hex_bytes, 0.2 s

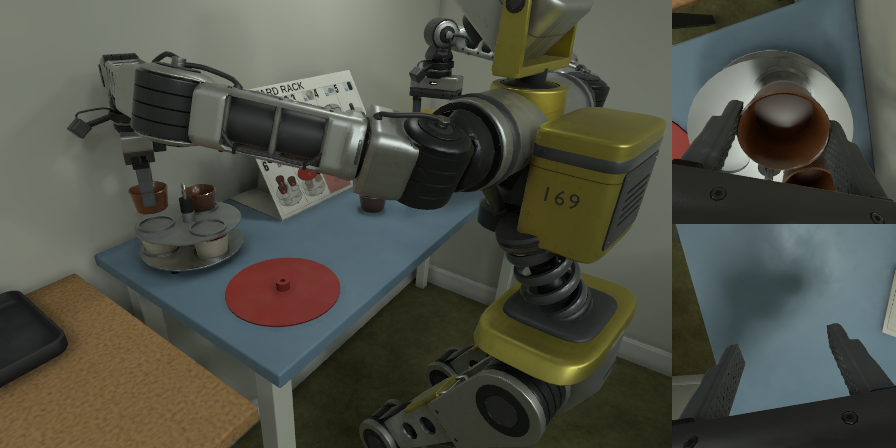R 230 293 1061, 0 100 0, -87 0 49, 70. L -347 327 757, -1 100 0, -37 0 93, 66. Base. Camera 463, 0 46 89, 100 0 0

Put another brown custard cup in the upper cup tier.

8008008008008008005D780280182B8008008006E9800800800
